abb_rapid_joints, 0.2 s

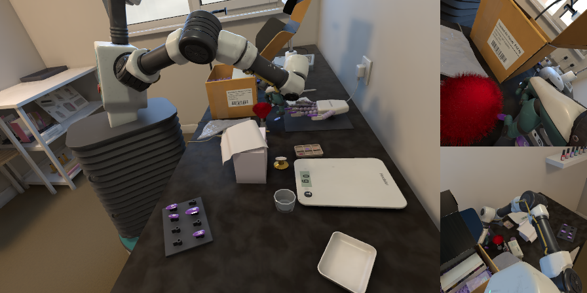R joints -31 123 78 1 63 56, 517 -384 777, 5 8 -100, 14 99 9, 33, tips 19 14 109, 15 80 110, 6 44 74, -10 40 66, -21 39 60. Torso joints 137. Base. Camera -5 -1057 1195, 31 78 -55, 87 -46 -16
MoveAbsJ [-31.5,122.9,78.3,0.8,62.5,55.8], vmax, fine, tool0;
g_MoveTo 33.2;
Set_thumb [18.8,13.7,108.9];
Set_index [15.5,80.1,110.1];
Set_middle [6.3,43.6,74.1];
Set_ring [-9.8,40.2,66.3];
Set_little [-21.3,39.0,59.9];
Set_torso [137.0];
Set_base [0.0,0.0,0.0];

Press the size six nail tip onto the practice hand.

MoveAbsJ [-32.4,123.5,77.2,1.8,63.5,55.0], vmax, fine, tool0;
g_MoveTo 37.4;
Set_thumb [13.4,9.9,108.4];
Set_index [15.5,80.2,110.0];
Set_middle [6.3,43.6,74.4];
Set_ring [-9.9,40.2,66.6];
Set_little [-20.6,39.0,59.7];
Set_base [0.0,-0.1,0.0];
